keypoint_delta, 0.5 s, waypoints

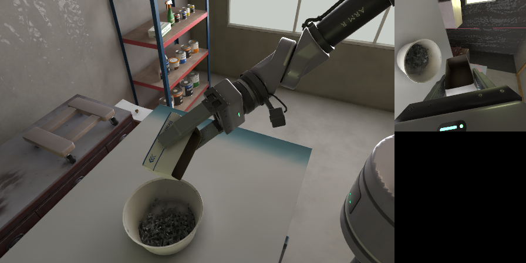R -61 343 343, -83 37 -41, -17 -88 -45, 71. Camera 1874, -4 67 74, 100 5 0

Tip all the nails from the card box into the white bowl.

R509490505506500491498507508
